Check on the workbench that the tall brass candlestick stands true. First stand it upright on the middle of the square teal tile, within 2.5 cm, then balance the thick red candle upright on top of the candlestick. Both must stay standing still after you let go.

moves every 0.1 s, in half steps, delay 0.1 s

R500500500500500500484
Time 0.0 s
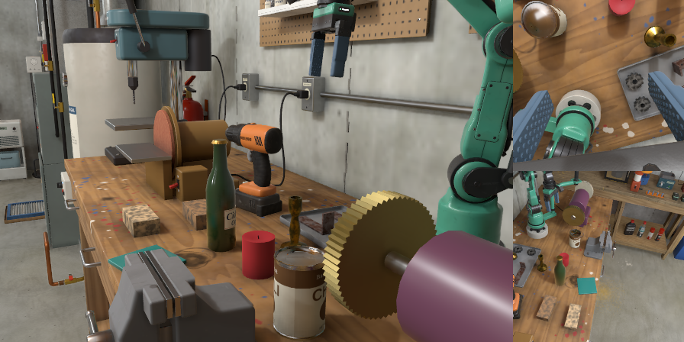C513 R526504437490599496473501596076

R500508502504494501500
R501520504508486499500
R503540506514470498500
R503562510523456497500
R504576515529444496500
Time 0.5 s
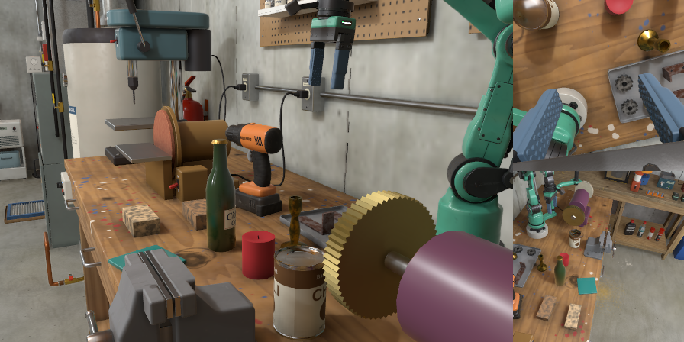C513 R527510438491600502459494591060

R504580515533440492500
R504580515534440491500
R504578515532442490500
R502580514532440490500
R502578514532442488500
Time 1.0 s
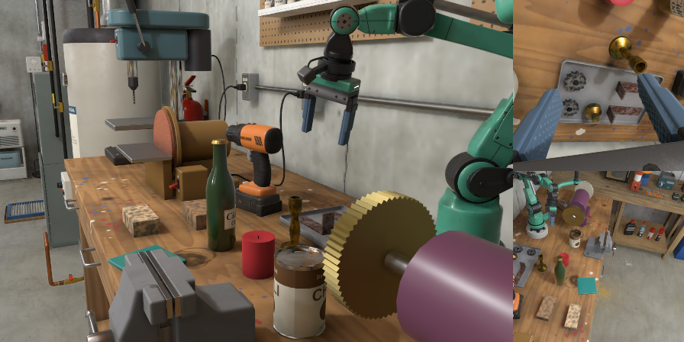C513 R528529441491597524421478557060

R502578514532442484500
R502578514532444484500
R502578514532444484500
R502578514535444483500
R502574512533448480500
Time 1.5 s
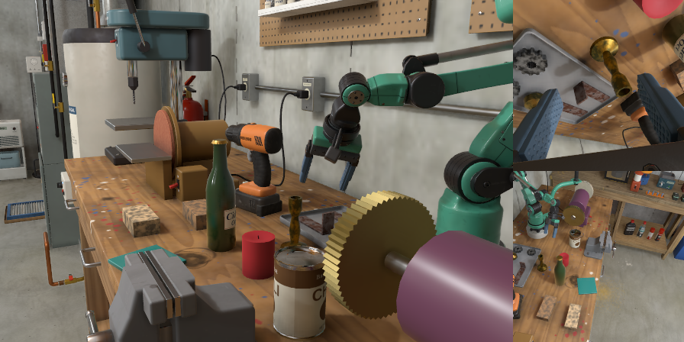C513 R528552446483586548402483497060

R500572512533452480500
R501560508524462485500
R501540506515478492500
R502520502506492497500
hold
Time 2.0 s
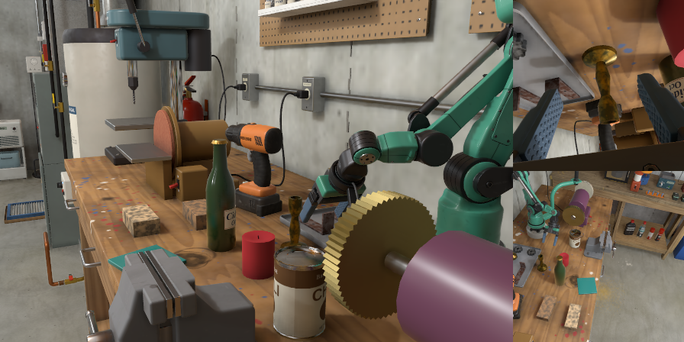C513 R528567448476577560407500463060

R500502500
hold
hold
R497502508
R493504519502500500500
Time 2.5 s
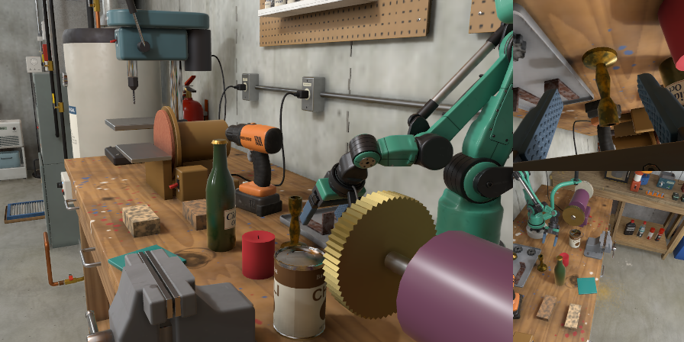C513 R528568448476577560407500463060

R484506540508500503500
R475508563512500504500
R469512578511500506500
R466514584513500506500
R471514577514500504500
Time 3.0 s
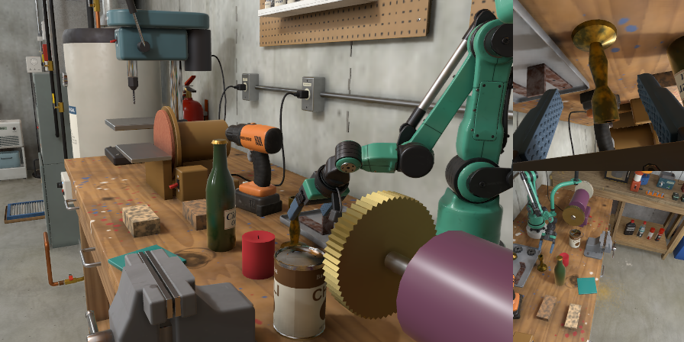C513 R523570463474571565407500463060

R475512565510500503500
R481508548506500503500
R485506534
R491504519
hold
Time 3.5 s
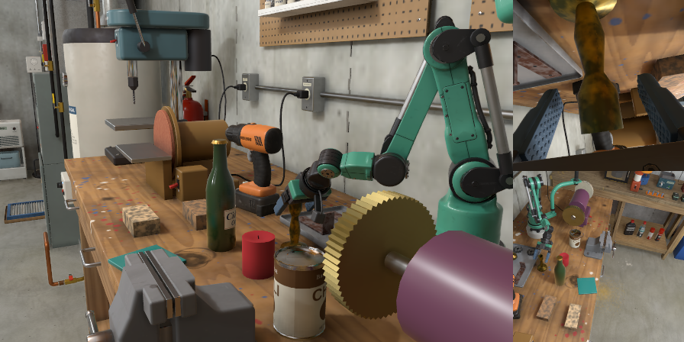C513 R517573476472566570407500463060

R500500502
hold
R500500500500500500460
R500500500500500500460
R500500500500500500460
R500500500500500500460
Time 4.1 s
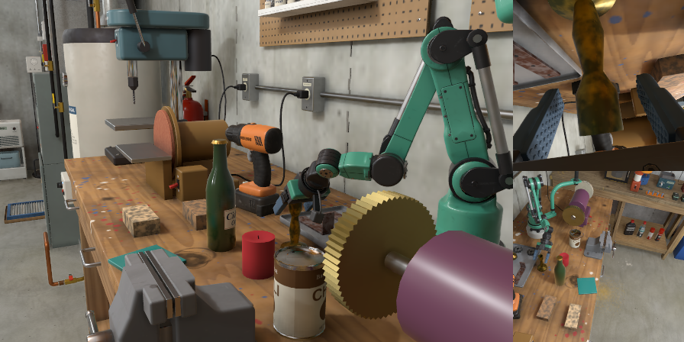C513 R517573477472566570407500462047

R500500500500500500464
hold
hold
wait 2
R498492498
R496482497
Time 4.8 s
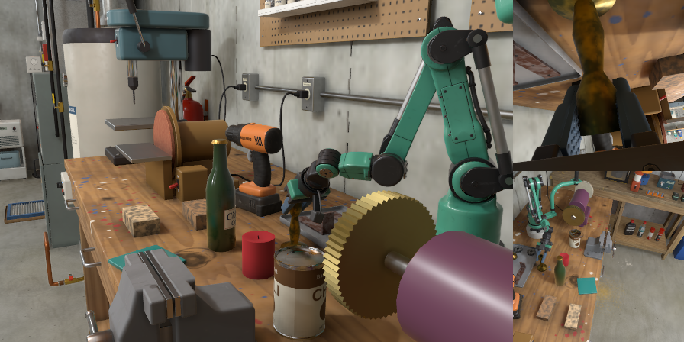C513 R517573477472566570407500462023

R489460494500496500500
R477436489500490500500
R467418477502484500500
R454412467502478500500
R441420458502474500500
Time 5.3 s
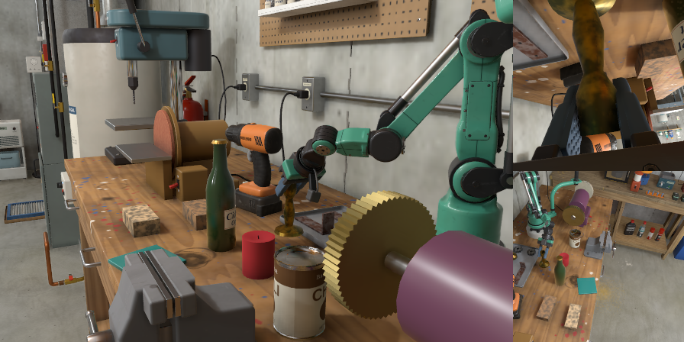C513 R513561474468566568410500457023

R429432446500474500500
R422454439500474502500
R414472436500472502500
R407492439500472500500
R402506448500474500500
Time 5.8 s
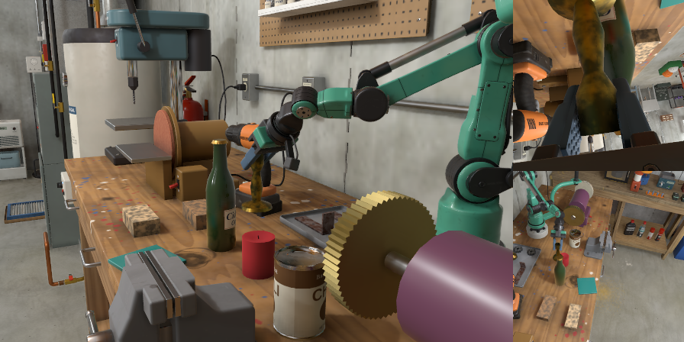C513 R494545460453566558422500437023

R398518464500474500500
R394524479500476500500
R393528497500478500500
R396532510500478500500
R397538516500478500500
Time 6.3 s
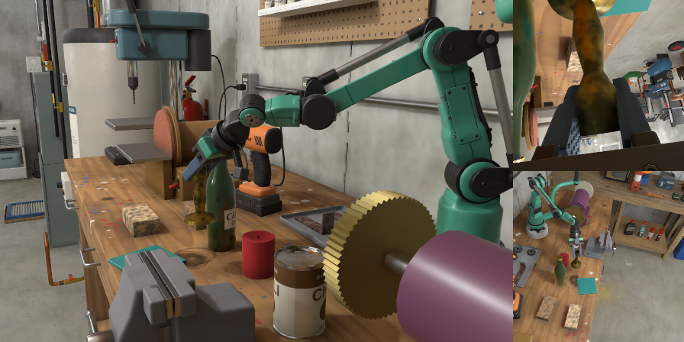C513 R470549451442566548437501423023

R401544519500480502500
R415550517500484502500
R438556514500488500500
R466550509500492500500
R485538506
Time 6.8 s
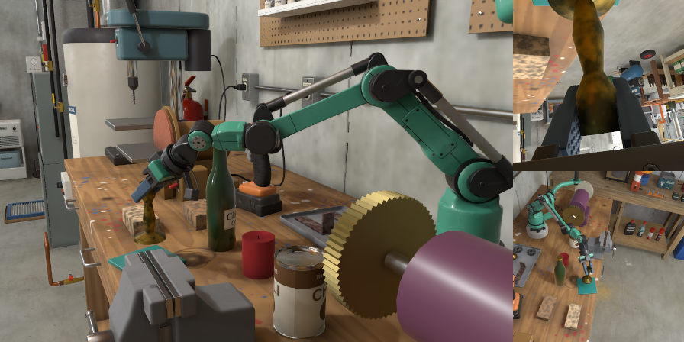C513 R444561455434566537451500413023

R498522502500498500500
hold
hold
R500500500
R500506500
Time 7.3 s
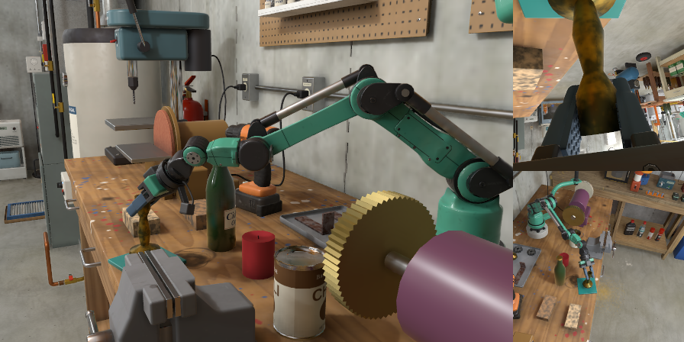C513 R443567456433566535453500412023

R500512500
R500516500
R500516500
R500514500
R500510500
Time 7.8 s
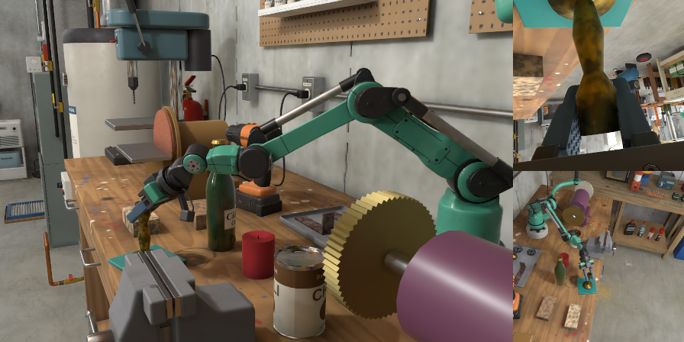C513 R443570456434566535453500412023

hold
hold
R500502500500500500537
hold
hold
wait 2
